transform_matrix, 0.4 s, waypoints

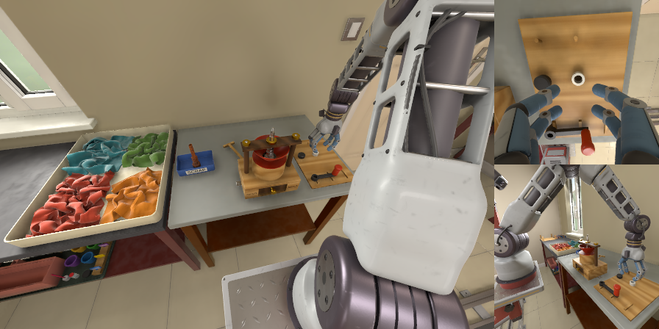R 802 -273 79, 0 0 -100, -3 -100 0, 48, tips 19 -32 147, 18 32 147, -18 32 147, -18 -32 147. Camera 304 174 583, 67 -14 -73, -21 -98 0
matrix: 1.000 -0.030 -0.005 0.802 -0.030 -1.000 0.000 -0.273 -0.005 0.000 -1.000 0.079; gripper: 0.048; thumb: 0.019 -0.032 0.147; index: 0.018 0.032 0.147; middle: -0.018 0.032 0.147; ring: -0.018 -0.032 0.147

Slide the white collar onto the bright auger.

matrix: 1.000 -0.003 -0.003 0.804 -0.003 -1.000 -0.001 -0.278 -0.003 0.001 -1.000 0.058; middle: -0.018 0.031 0.147
